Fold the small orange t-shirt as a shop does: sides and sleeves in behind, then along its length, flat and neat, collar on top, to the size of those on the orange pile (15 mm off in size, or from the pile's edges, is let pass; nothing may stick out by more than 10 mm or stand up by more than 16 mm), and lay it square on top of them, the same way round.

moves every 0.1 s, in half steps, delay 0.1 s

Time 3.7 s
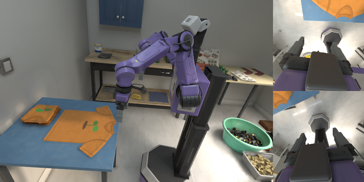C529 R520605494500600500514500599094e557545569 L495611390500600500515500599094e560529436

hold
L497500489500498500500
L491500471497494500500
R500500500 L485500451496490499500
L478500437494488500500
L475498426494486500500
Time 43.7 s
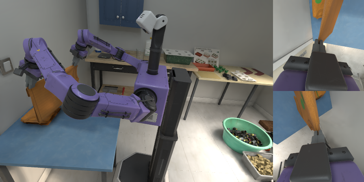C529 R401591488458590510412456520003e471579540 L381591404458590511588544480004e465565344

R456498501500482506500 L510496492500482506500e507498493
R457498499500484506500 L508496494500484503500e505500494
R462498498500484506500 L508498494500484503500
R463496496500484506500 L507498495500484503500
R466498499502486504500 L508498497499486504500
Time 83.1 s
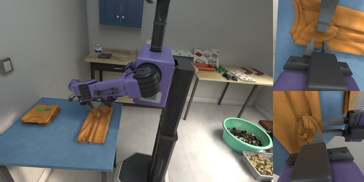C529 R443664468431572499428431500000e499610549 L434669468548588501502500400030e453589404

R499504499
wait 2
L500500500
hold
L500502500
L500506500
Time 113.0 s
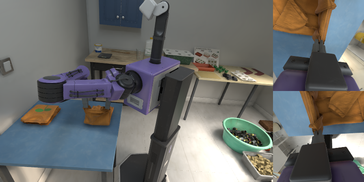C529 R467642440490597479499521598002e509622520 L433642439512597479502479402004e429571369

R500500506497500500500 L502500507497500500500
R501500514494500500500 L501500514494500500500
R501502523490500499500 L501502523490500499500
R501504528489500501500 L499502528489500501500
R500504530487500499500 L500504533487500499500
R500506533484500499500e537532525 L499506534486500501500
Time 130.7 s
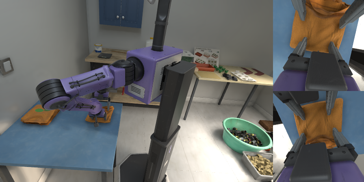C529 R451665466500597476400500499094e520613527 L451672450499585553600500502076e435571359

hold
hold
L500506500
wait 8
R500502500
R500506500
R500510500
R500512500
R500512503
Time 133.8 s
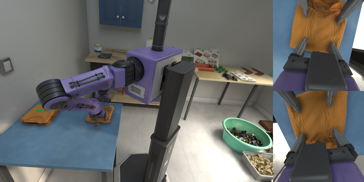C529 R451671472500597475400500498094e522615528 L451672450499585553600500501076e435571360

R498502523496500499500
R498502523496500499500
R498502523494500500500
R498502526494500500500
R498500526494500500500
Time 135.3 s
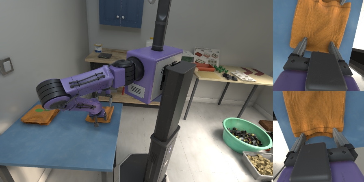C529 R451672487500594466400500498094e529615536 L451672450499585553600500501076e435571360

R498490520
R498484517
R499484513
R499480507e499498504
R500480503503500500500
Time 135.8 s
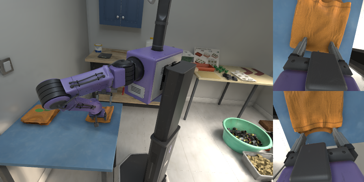C529 R451669490500594466400500498094e529614538 L451672450499585553600500501076e435571360

R500476500506500500500
R500474500
R499474499507500501500
R500474497508500500500
R500474497508500500500e489490501
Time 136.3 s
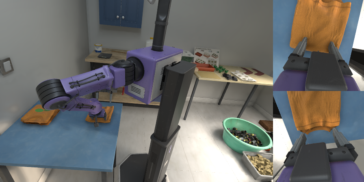C529 R451663491500596471400500498094e528612540 L451672450499585553600500501076e435571360

R501474496508500500500e490492499
R500476497507500501500
R500480497506500500500
R499486499
R499494499503500500500
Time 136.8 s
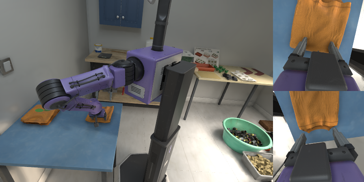C529 R451658490500597475400500498094e526610540 L451672450499585553600500501076e435571360

hold
R500500500
hold
L500504500
L499504501
L499504504
L499504507
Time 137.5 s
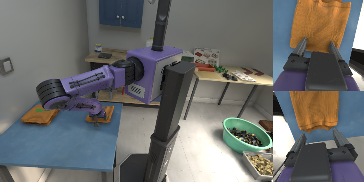C529 R451658490500597476400500498094e525610540 L451672450499585553600500502076e435571360

L499504510
L498504514
L498504517
L498504517
L498502517
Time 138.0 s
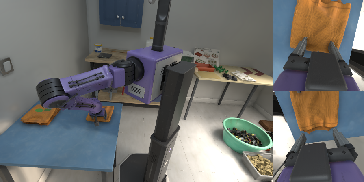C529 R451658490500597476400500498094e525610540 L451672453499585553600500502076e433571363

L498504514
L498504514
L498504511
L498504511
hold
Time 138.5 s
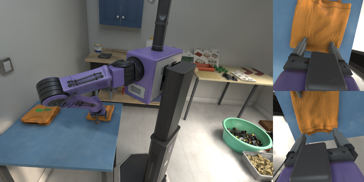C529 R451658490500597476400500498094e525610540 L451672456499585553600500502076e431572365

hold
hold
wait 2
R500502494
R499504489501500499500
R500508482
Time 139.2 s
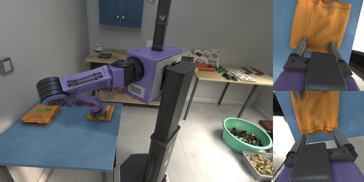C529 R451658489500597476400500498094e525610540 L451672456499585553600500502076e431572366

R500510476503500500500
R500512473504500501500
R500514473506500500500e490508478
R500516473506500500500
R500520476506500500500
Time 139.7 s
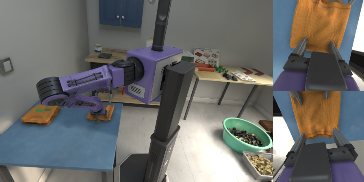C529 R451661483501598479400500498094e523611536 L451672456499585553600500502076e431572366

R500522479507500501500
R499524483507500501500
R501524484507500501500
R499526489507500501500
R500526492508500500500e498508482
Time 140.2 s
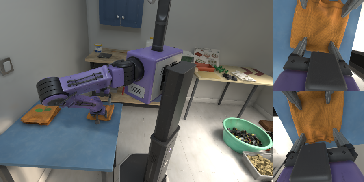C529 R451666479500599485400500498094e521611533 L451672456499585553600500502076e431572366

R500526494
R500522497506500500500
R499518499
hold
R500504500
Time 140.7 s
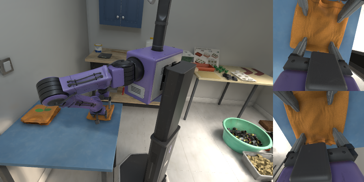C529 R451670478501599489400500498094e521612530 L451672456499585553600500502076e431572366

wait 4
R500502500
R500504500
R500506500
R499506501
R499506501
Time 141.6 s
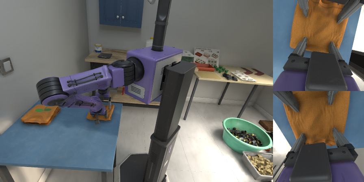C529 R451671478501599489400500498094e521613530 L451672456499585553600500502076e431572366

R499506501
R500506500
R500506500
R500506500
R500506500
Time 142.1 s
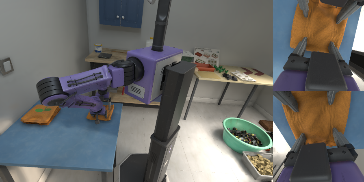C529 R451672478501599489400500498094e521613530 L451672456499585553600500502076e431572366

R500506500
R499506501
R499506501
hold
hold
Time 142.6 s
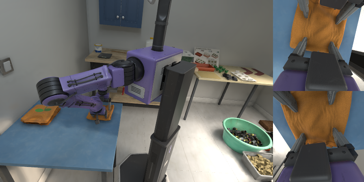C529 R451673478500599489400500498094e521613530 L451672456499585553600500502076e431572366

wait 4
R500504503 L500504503
R500504506 L499504504
R499504510 L499502510
R498504514 L499504513
R498504517 L499504516
R498504520 L498504517
R500504521 L497502519
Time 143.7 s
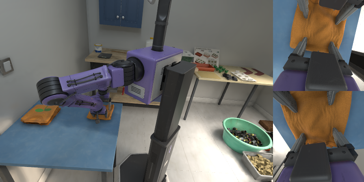C529 R451673480500599488400500498094e521612531 L451672458499585553600500502076e429572368

R500504524 L497504521
R498504526 L497504524
R499504528 L497504524
R499504528 L497502524
R499504528 L497504524
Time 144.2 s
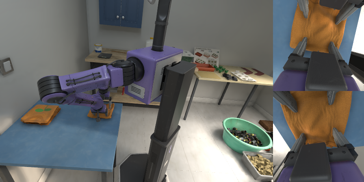C529 R451673484500599488400500498094e522612534 L451672463499585553600500502076e427573373

R499506528 L497504527
R499506528 L497504527
R499504528 L499502528
R499504531 L499502528
R499506531 L499504528
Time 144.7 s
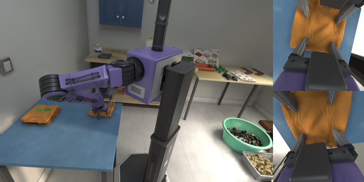C529 R450673490500599488400500498094e524611537 L451672468499585553600500502076e425574379

R499506531 L497504527
R499504531 L497504527
R499504531 L497504527
R499506528 L498504526
R498506526 L497504524
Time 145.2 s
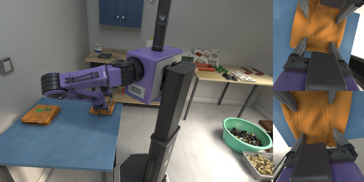C529 R450673496500599488400500498094e525610540 L451672474499585553600500502076e423575384

R498506526 L497504521
R500504524 L497504521
R500506524 L498504520
R500506521 L497504519
R498506520 L498504517
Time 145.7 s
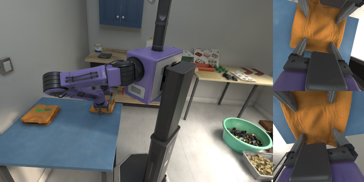C529 R450673500500599488400500498094e526609542 L451672478499585553600500502076e422575388

R498504517 L498504514
R499504513
R499504510 L497504506
hold
R500506506
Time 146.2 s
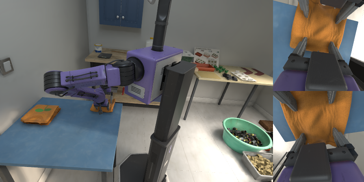C529 R450673502500599488400500498094e526609542 L450672480499585553600500502076e422575390

hold
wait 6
R500500503501500499490 L499500501500500500490
R500496503501500499490 L499494501500500500490
R500490503501500499490 L500490500500500500490
R500484503500500500490 L500484500
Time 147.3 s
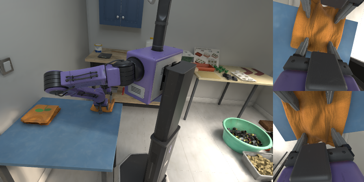C529 R450673503501599489400500498084e526608543 L450671481500585553600500502066e422575390

R501478501500500500490 L500478500
R500474500500500500490 L500474500
R500470500500500500495e499494504 L503472500
R500468500501502501500 L500470500499502501500
R500466503502510504500 L499466501496508504500
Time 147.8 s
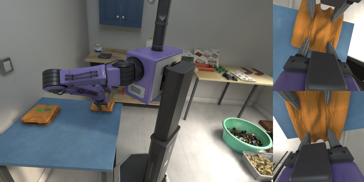C529 R450667503501599489400500498059e526607544 L450666480499585553600500502058e421571388

R500464506503520508500 L497464503495518509500
R504462517505528510500 L493462507494526513500
R507460525505532512500e524492530 L489460512495530514500
R513458536505534512500e531492534 L485460516494532516500
R518458543505534512500e537490536 L480458519494532516500
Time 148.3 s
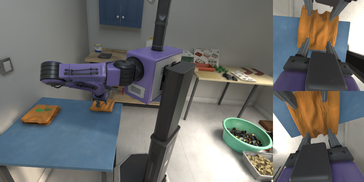C529 R451659506492599493401493515059e530604550 L449658482501586550599508486058e420561392

R520458553505534512500e542484540 L474458525494532516500
R523458561505532512500e545482543 L472458528494530516500
R526458564505532510500e547480543 L469460531494530516500
R527460568505530510500e550480540 L468462533494528516500
R527460568505528510500e550478537 L468462533494528513500
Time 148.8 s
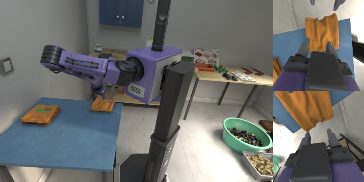C529 R456650518482598500409484539059e541600559 L443649488501589546591518462058e421546401

R529464567505526510500e553480534 L468464533495526512500
R527466562503524508500e548480530 L469466531495522512500
R526470558503522508500e545480525 L472470528496520510500
R522474550503518506500e538482521 L476474524496516510500
R518478543502514504500e532486515 L480480519498514509500
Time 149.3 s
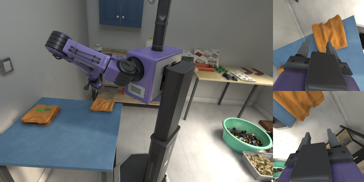C529 R463642532476597507420476555059e552596565 L437641495501590543581524446058e424537408

R511488526501508501500e519492509 L486486512
R505494512501504501500
L499498501500502500500
hold
hold
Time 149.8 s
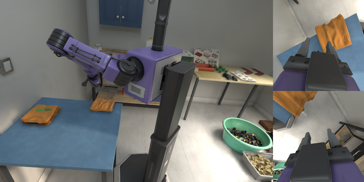C529 R465640536475596509423474559059e554595567 L435639497501591542577526442058e424537409

hold
hold
B500500496
B500500488
B500500479
B500500471
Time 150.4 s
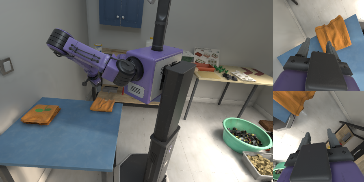C529 R466640538475596510424474560059e556595566 L436639499502591542576526440058e424537410

R503500503 B500500463
L501500501 B500500455
B500500448
L501500501 B500500442
B500500436
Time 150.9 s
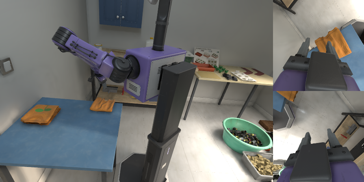C529 R485640550477596514436474573059e579595562 L448639517509591541564526428058e420537433

R503500500 B500500431
L501500501 B500500426
R503500500 B500500422
B500500419
B500500416
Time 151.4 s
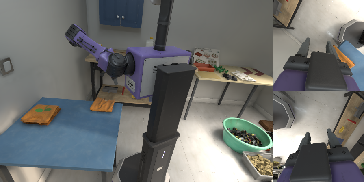C529 R516640562482596520458474587059e610595548 L472639541520591537542526413058e422537467

B500500415
B500500414
B500500415
B500500415
B500500417
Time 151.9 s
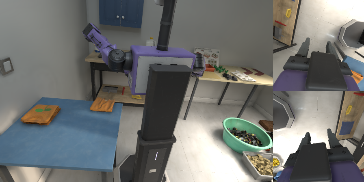C529 R551640565488596524484474595059e634595528 L502639557529591530516526405058e432537497

B500500420
B500500425
B500500429
B500500434
B500500440
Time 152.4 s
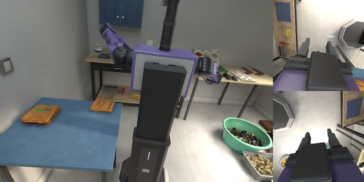C529 R587640557496596527514474596059e657595493 L538639564537591520487526404058e456537530

B500500446
B500500453
R499500501 B500500460
L497500500 B500500469
B500500477
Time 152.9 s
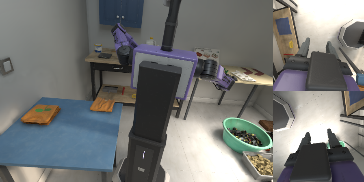C529 R604640549500596527528474592059e663595477 L557639563539591514472526408058e469537542

R497500500 B500500485
L497500500
R497500500 B506500499
B518500501
B532500501
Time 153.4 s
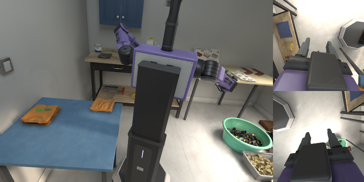C529 R608639548501596528532473591059e665595474 L561639564540591513469527409058e475537548

B545500500
B554500500
B561500500
B564500501
B564500499
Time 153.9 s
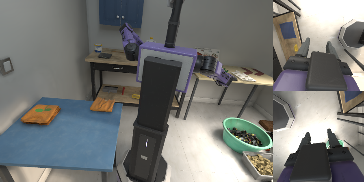C529 R617640577501596527531474592059e674595501 L570639592540591513469526408058e483537574

L499498499 B561500496
B553500500
B543500501
B530500501
B516500501
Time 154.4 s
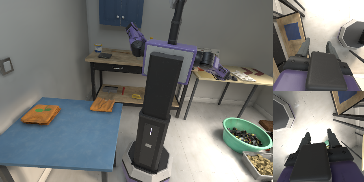C529 R627640602501596526532475591059e683595525 L580640618540591512468526409058e492537599

B505500502
B502500506
B504500512
R500500503 B508500518
B512500524
